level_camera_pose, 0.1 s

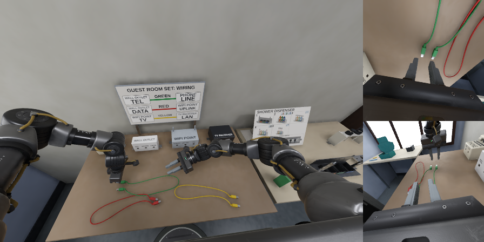R -67 640 281, -90 27 -35, -36 -1 93, 24. L -342 690 257, -26 97 -4, 12 -1 -99, 28. Base. Camera 1621, 0 70 71, 100 0 0
R483660320410527465464499593024 L415673314474597496512499401028 B500500500

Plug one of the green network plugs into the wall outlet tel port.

R481662319410526465464500593024 L415676315475597497513500401028
